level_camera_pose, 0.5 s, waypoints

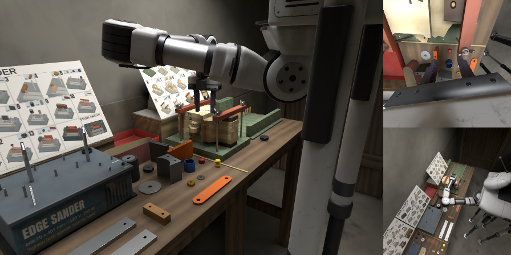R 43 252 921, 0 100 0, 92 0 -39, 47. Base. Camera 1248, -1 33 94, 100 2 0
R511563480500600500592500461047 B500500500

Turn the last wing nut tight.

R519563485500600500591501460047
